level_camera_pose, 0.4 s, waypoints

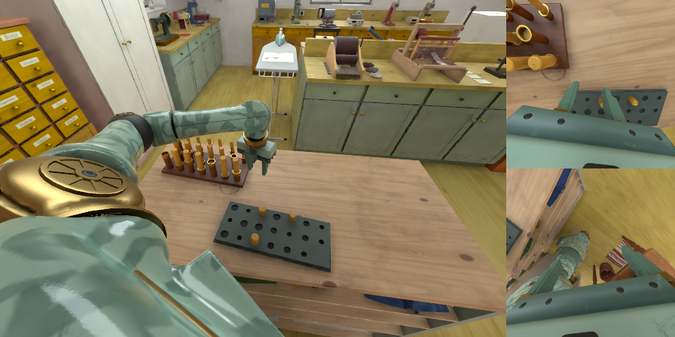R 444 245 -117, -1 100 0, 70 1 -71, 110. L 15 468 481, 5 99 10, 88 0 -48, 42. Base. Camera 613, 0 70 72, 100 0 0
R611561221499600500570501429110 L504617370505599510588500452042 B500500500

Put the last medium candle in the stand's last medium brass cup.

L527627345502600501559500419042
